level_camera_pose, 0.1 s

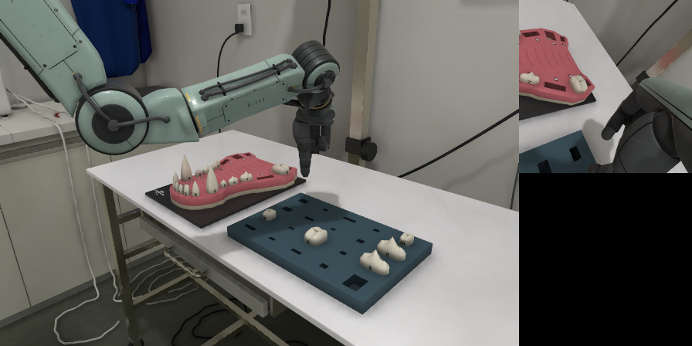R 98 319 830, 0 100 1, 20 -1 98, 21, tips 19 28 148, 20 85 150, 8 52 90, -13 49 80. Camera 1209, -1 38 93, 100 3 0
R524580457500600501520499598021t500500500i500500500m500500500r500500500

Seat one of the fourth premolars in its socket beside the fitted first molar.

R533580445500600500536500593021
